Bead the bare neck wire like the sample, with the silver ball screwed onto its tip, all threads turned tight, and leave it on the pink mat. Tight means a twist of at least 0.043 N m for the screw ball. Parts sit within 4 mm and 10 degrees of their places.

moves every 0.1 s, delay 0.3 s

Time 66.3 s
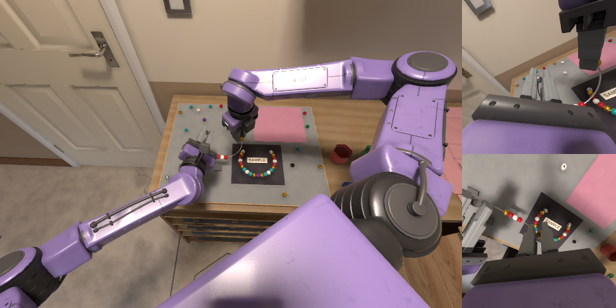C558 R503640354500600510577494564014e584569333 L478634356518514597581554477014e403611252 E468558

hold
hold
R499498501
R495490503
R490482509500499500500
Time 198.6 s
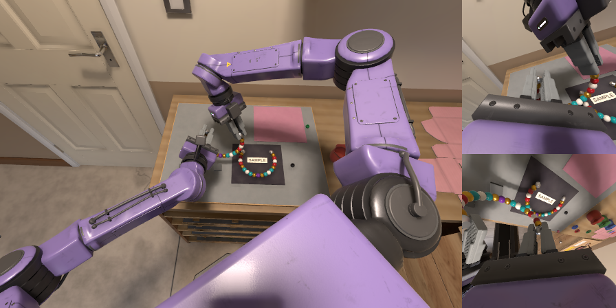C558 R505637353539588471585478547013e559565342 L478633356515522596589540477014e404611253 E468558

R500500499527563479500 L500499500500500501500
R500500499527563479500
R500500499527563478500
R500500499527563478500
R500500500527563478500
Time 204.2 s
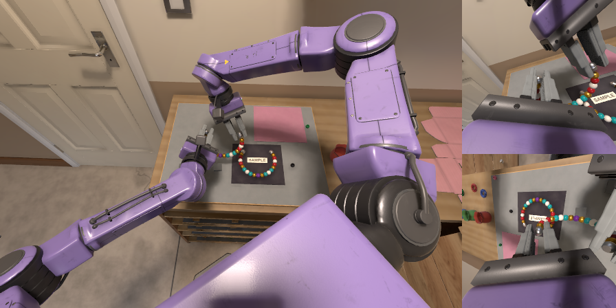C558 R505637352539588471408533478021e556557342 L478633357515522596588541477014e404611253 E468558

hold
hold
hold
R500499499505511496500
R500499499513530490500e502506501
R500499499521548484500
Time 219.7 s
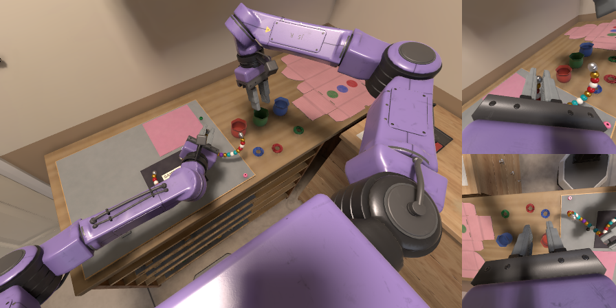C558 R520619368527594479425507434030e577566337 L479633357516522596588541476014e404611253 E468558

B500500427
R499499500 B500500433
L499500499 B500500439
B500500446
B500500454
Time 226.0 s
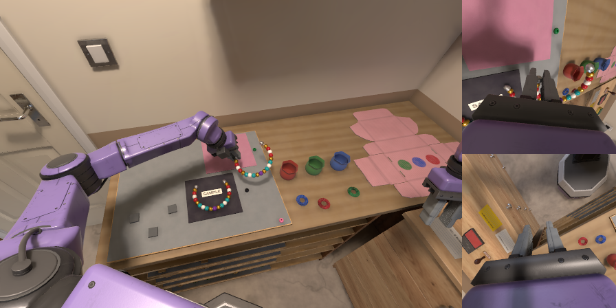C551 R615621299501594466402507517030e627568235 L499656377546587515588453506014e409600316 E518551

L464507522480487499500
L467508521483489500500
L469510520487492500500
L474512517
L478511514
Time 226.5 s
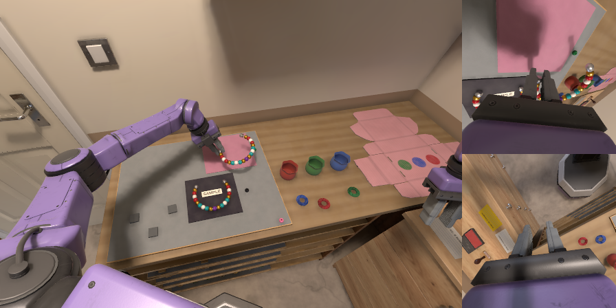C551 R615621299501594466402507517030e627568235 L484659386546589497584458534014e412598319 E518551

L486508509
hold
hold
hold
hold
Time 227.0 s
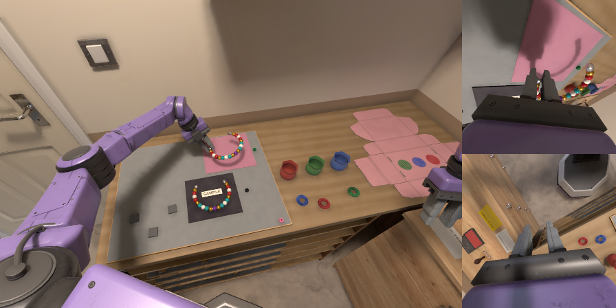C551 R615621299501594465402507517030e627568235 L476663392546588493582460540014e417598320 E518551

L501502502500500502500
L501505504501500505500
L502510508501499511500
L502514511502499515500
L503517512503499516500
L502519511503499514500
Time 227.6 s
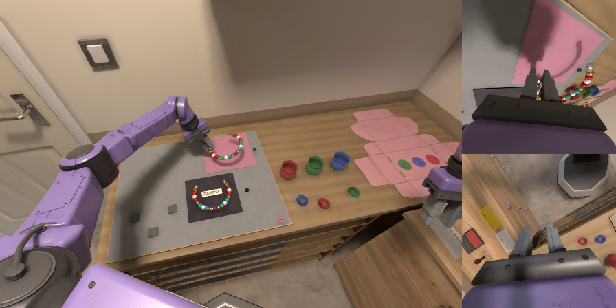C551 R615621299501594465402508517030e628568235 L476665393541591494584464540014e419598322 E518551

L501517507502499510500
L500514504
L500510501
L500508500
hold
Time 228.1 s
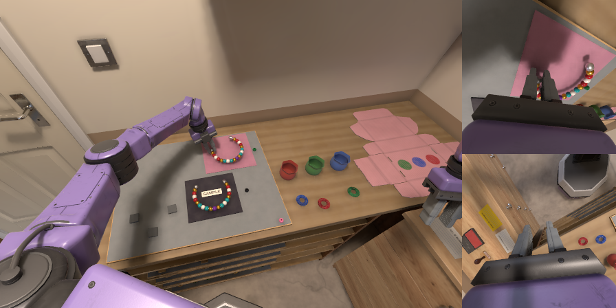C551 R615621299501594465402507517030e627568235 L476672397524597497589479541014e431597324 E518551

hold
hold
hold
hold
L500501500500500500510
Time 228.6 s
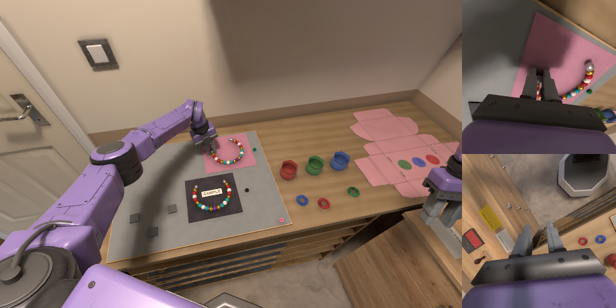C551 R615621299501594466402507517030e627568235 L477674397525597497589479541014e432598324 E518551

hold
hold
hold
L499496500
L499488500
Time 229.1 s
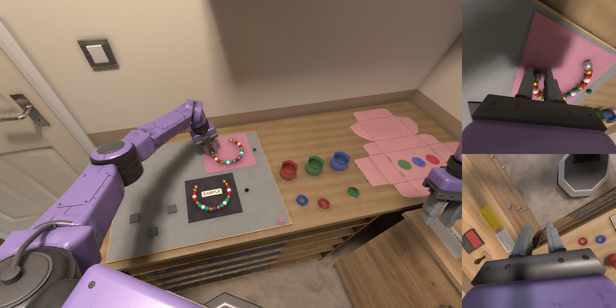C551 R615621299501594466402507517030e627568235 L477674397525597497589479540024e432598324 E518551

L496475498e481493500
L490464494e469489498
L481456488e456486494
L472451483
L470454481
L474462483
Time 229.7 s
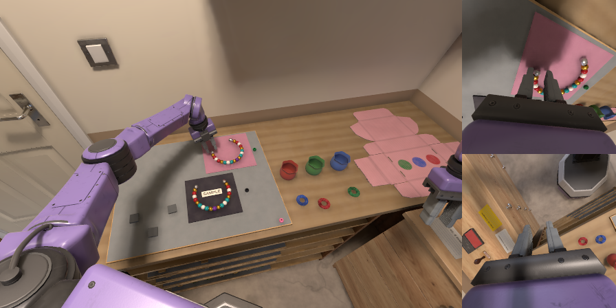C551 R615621299501594465402507517030e627568235 L475666396524597497589479541024e423595324 E518551

L482474488
L491486494
hold
hold
hold
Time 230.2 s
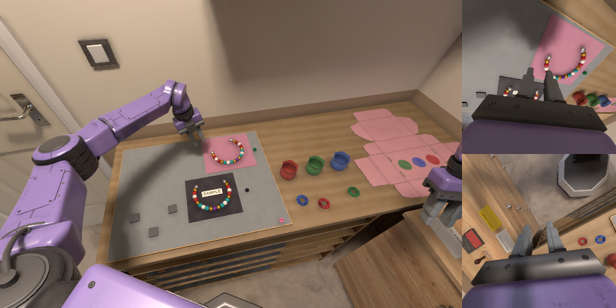C551 R615621299501594465402507517030e628568235 L465650390524597497589479541024e408589320 E518551

hold
L503503501502502502510
L508507504504503504500
L516513509507505508500
L523519513509506511500
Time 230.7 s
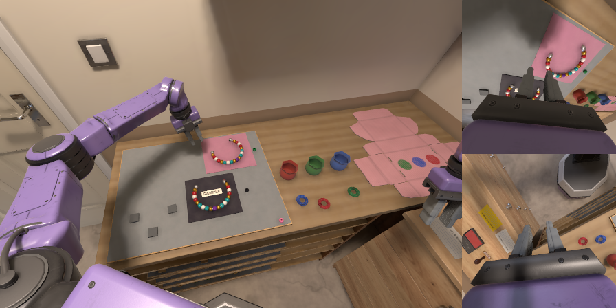C551 R615621299501594465402507517030e627568235 L465649390524597497589479540029e408589320 E518551

L526524514511508513500
L526527514512509514500
L520530512512509514500
L514531510512508513500
L507528506510507511500
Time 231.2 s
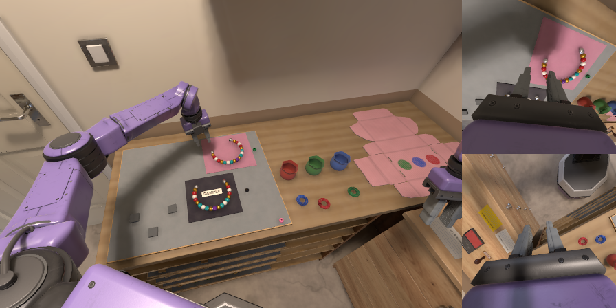C551 R615621299501594465402507517030e627568235 L472656394512599506594487531034e418590323 E518551

L502522503508505508500
L500513501505503505500
hold
hold
hold
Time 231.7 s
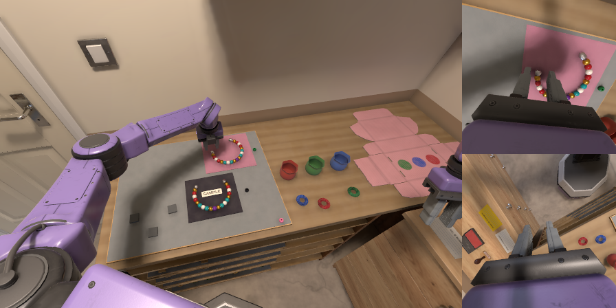C551 R615621299501594465402507517030e627568235 L476668397497598519598499520034e425594324 E518551

L500508501
L500515501
L500519500
L500517500
L500511500
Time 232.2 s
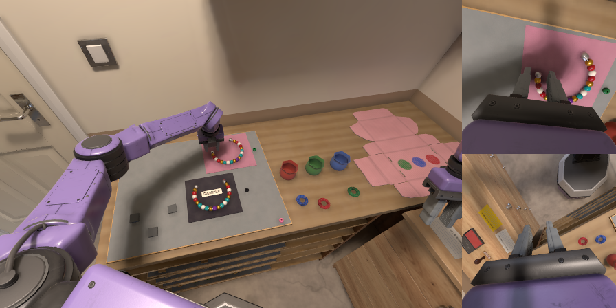C551 R615621299501594466402507517030e627568235 L476669397496598521598500520034e426595324 E518551

hold
hold
hold
L500500500500500500466
hold
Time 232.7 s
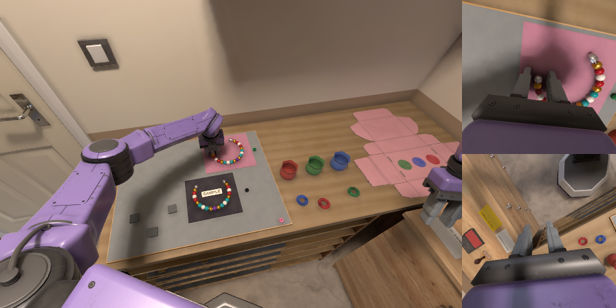C551 R615621299501594466402507517030e627568235 L476675397496598521598500520034e428597324 E518551

hold
hold
L500495499
L500487499499500499500
L499481499497500495500
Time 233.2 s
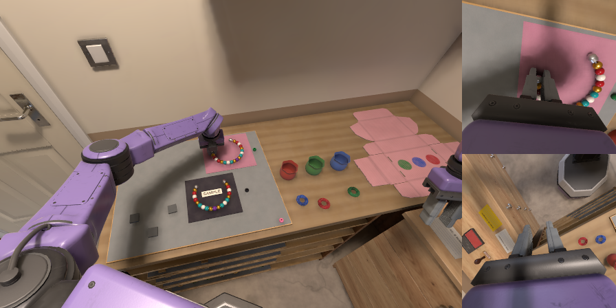C551 R615621299501594465402507517030e627568235 L477675397496598521598500520014e428597324 E518551

L500481498494500489500
L500484497491500483500
L500487496489500480500
L500488496489500478500
L500488496488500477500
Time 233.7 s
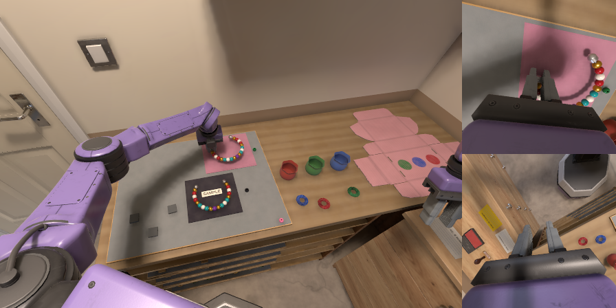C551 R615621299501594465402507517030e627568235 L476669397505599515598492520014e424595324 E518551

L500489496489500479500
L499490497491500483500
L500493498494500488500
hold
hold
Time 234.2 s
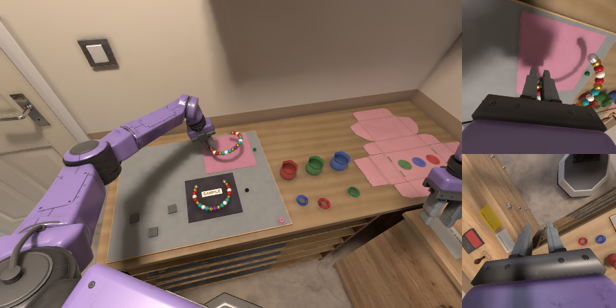C551 R615621299501594465402507517030e627568235 L477665395534594500592467523014e420596322 E518551

L500499499500500499500
hold
hold
hold
L500501501502500503500
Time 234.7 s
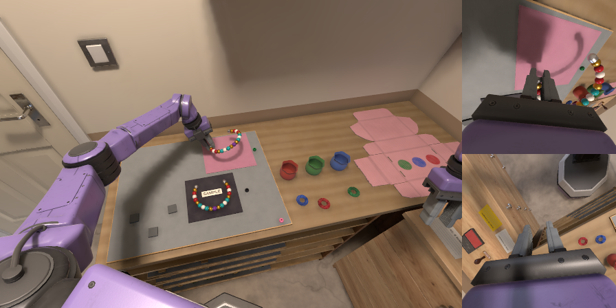C551 R615621299501594465402507517030e627568235 L476664395539592497590463524014e419597322 E518551

L500504502504500507500
L501506503507500513500e503500500
L501509503510500517500
L501510504511500520500
L500510504512500522500
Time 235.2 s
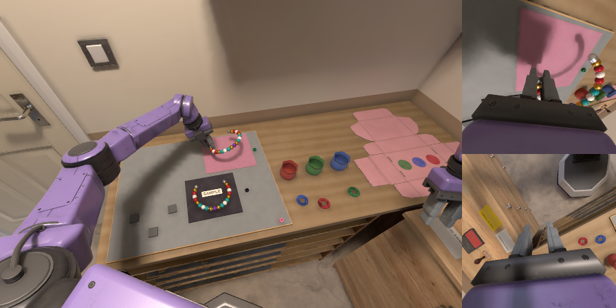C551 R615621299501594465402507517030e627568235 L476665395533595501592468523014e420596322 E518551

L500509504512500522500
L500509504512500521500
L500512503509500515500
L500516502506500509500
L500516501
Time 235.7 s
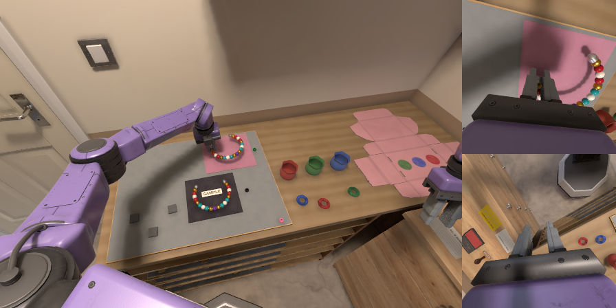C551 R615621299501594465402507517030e627568235 L476669397503599517598494520014e424595324 E518551

L500512500
L500506500
hold
hold
hold
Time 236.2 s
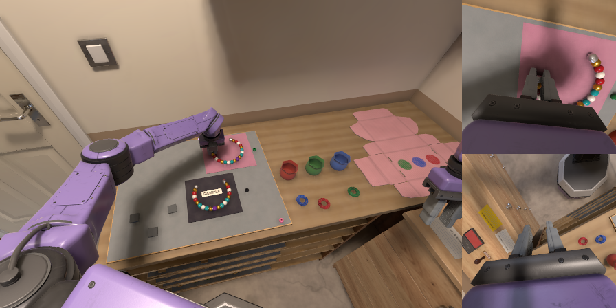C551 R615621299501594465402507517030e627568235 L477675397495598522598501519014e428597324 E518551

L500501500500500500511
hold
hold
hold
L500499500
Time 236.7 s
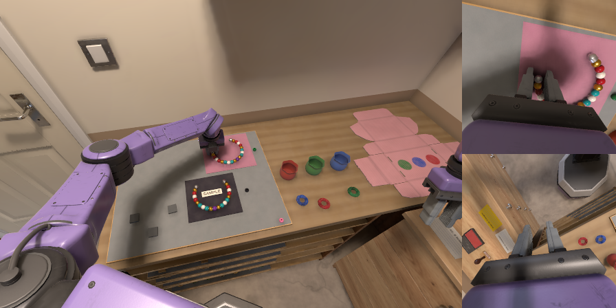C551 R615621299501594465402507517030e627568235 L477675397495598522598500520025e427597324 E518551

L500492500
L498481499
L493469496
L486460492
L477454486
L470451483
L471457483
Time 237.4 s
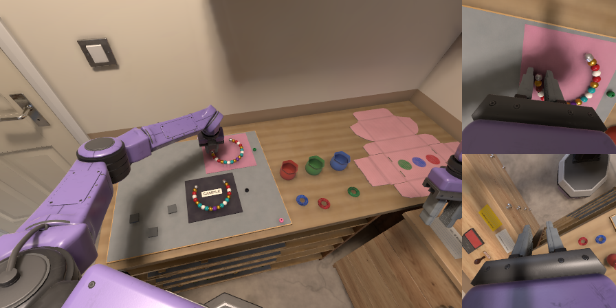C551 R615621299501594465402507517030e627568235 L475668397495597522598500519025e422593324 E518551

L476467486
L486481491
L494491496499500501500
hold
L500499500
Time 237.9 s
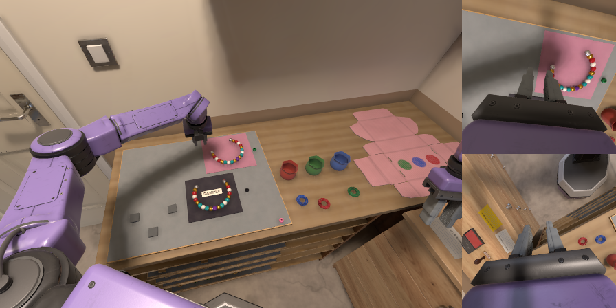C551 R615621299501594465402507517030e628568235 L465651391496597522598500519025e408585321 E518551

hold
hold
hold
hold
hold
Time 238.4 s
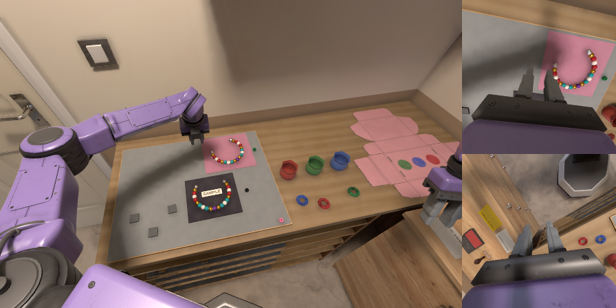C551 R615621299501594465402507517030e627568235 L464650390495598521598501519025e408584320 E518551

hold
hold
hold
hold
hold
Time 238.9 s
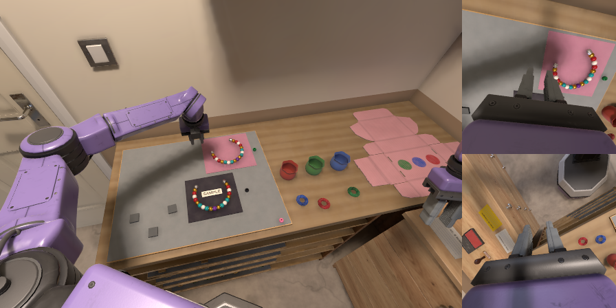C551 R615621299501594465402507517030e627568235 L464650390495598521598501519025e408584320 E518551

hold
hold
hold
hold
hold
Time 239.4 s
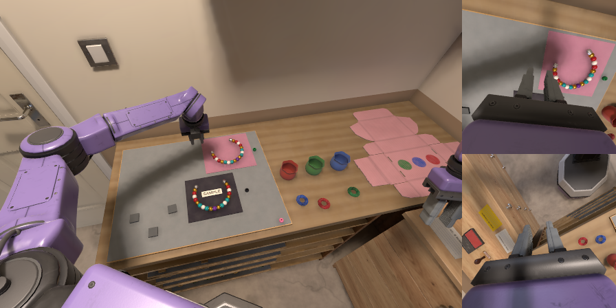C551 R615621299501594465402507517030e627568235 L464650390495598521598501519025e408584320 E518551

done
